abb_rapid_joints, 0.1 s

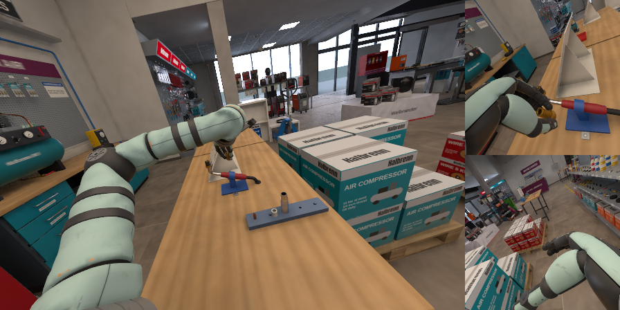R joints 21 105 59 144 -127 108 -62, 385 -243 340, 73 58 -36, 57 -81 -14, 81, tips 13 -10 103, 18 89 104, 3 90 105. L joints 137 98 -107 105 111 -129 164, 525 491 223, 29 16 -94, -1 -99 -17, 12, tips 13 -27 105, 20 -51 105, 5 -51 105. Torso joints 142. Base. Head 47 12. Camera 203 69 438, 59 72 -37, 71 -68 -19
T_ROB_R: MoveAbsJ [21.4,104.7,59.0,143.9,-127.2,107.8,-61.9], vmax, fine, tool0;
T_ROB_R: g_MoveTo 80.6;
T_ROB_R: Set_thumb [12.6,-10.3,103.3];
T_ROB_R: Set_index [17.8,89.0,104.3];
T_ROB_R: Set_middle [3.4,89.6,105.3];
T_ROB_L: MoveAbsJ [136.9,97.6,-106.9,105.1,110.8,-129.3,164.2], vmax, fine, tool0;
T_ROB_L: g_MoveTo 12.0;
T_ROB_L: Set_thumb [12.9,-26.7,104.6];
T_ROB_L: Set_index [20.1,-51.2,105.2];
T_ROB_L: Set_middle [5.0,-51.2,104.8];
Set_torso [142.4];
Set_base [0.0,0.0,0.0];
Set_head [47.2,11.8];

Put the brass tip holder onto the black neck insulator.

T_ROB_L: MoveAbsJ [135.5,98.8,-106.6,96.8,109.9,-130.6,162.4], vmax, fine, tool0;
T_ROB_L: g_MoveTo 0.0;
T_ROB_L: Set_thumb [13.7,-31.5,103.5];
T_ROB_L: Set_index [20.0,-48.9,104.4];
T_ROB_L: Set_middle [5.0,-49.4,104.0];
Set_base [-0.2,0.1,0.0];
